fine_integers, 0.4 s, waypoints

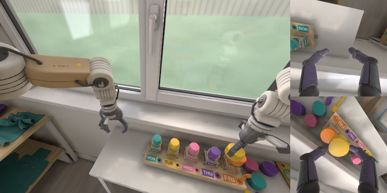R 359 -345 196, 0 -1 -100, -51 86 -1, 53, tips 0 -35 146, 0 35 146. L 436 156 183, 0 0 -100, 0 100 0, 54, tips 0 35 146, 0 -35 147. Base. Camera 107 2 645, 79 4 -61, 5 -100 0
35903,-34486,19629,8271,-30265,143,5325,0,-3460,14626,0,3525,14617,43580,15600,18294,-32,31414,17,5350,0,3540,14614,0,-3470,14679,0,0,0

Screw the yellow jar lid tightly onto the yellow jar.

40140,-19776,21177,9920,-29799,107,3874,0,-3146,14527,0,3044,14548,43570,15664,18263,-33,31411,5,5336,0,3515,14620,0,-3523,14638,-3,0,0
